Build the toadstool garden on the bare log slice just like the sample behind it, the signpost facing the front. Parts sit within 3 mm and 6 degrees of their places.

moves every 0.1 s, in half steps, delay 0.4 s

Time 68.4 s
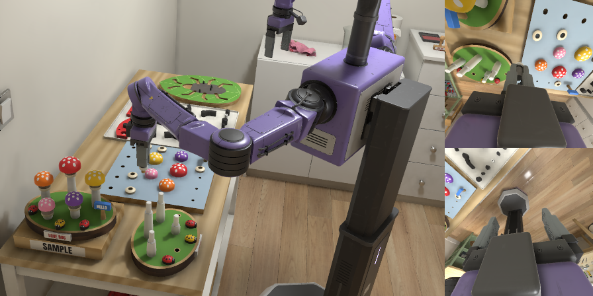C531 R558656679500600500561500579094e638599704 L460701555499600501514499599013e517647493

L570576390
L564590399
L558598411
L552596422e587540501
L543582438
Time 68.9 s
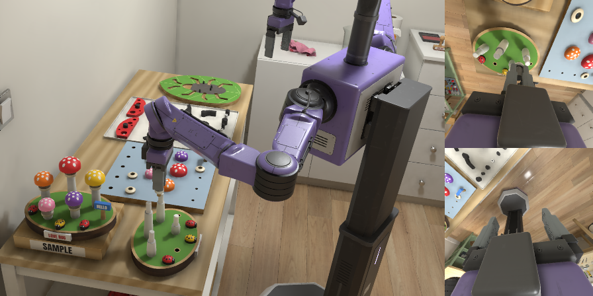C531 R558656679500600500561500579094e638599704 L474703529499600500514500599013e542652481

L532560455
L519536475
L508516487
hold
hold
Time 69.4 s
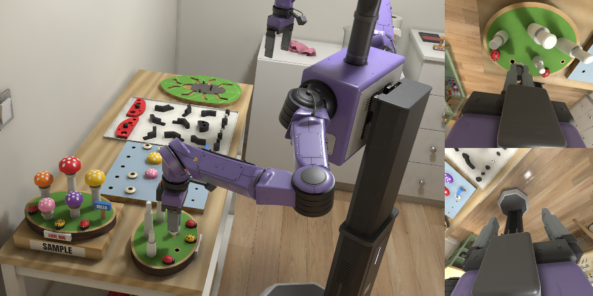C531 R558656679500600500561500579094e638599704 L485721512500600500514500599013e562659479

hold
L500506500
L498514500
L498520500
L498522500
L500522502
